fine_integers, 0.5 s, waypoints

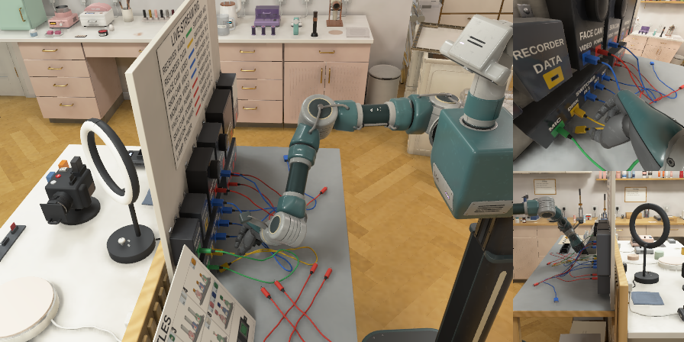R 630 13 82, 55 3 -84, 7 -100 0, 7, tips 15 30 125, 16 63 125, 6 43 76, -9 40 67, -21 39 59. Base. Camera 576 896 972, 0 -81 -58, -100 3 -3
63029,1266,8209,-29941,-1029,-8957,743,1503,3044,12462,1557,6273,12544,610,4302,7554,-945,3954,6668,-2132,3901,5942,0,0,0

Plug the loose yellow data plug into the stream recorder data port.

63396,1393,7724,-30390,-1630,-9057,0,1503,3493,12412,1555,5928,12495,612,4335,7412,-1045,4054,6568,-2086,3825,5891,7,4,0
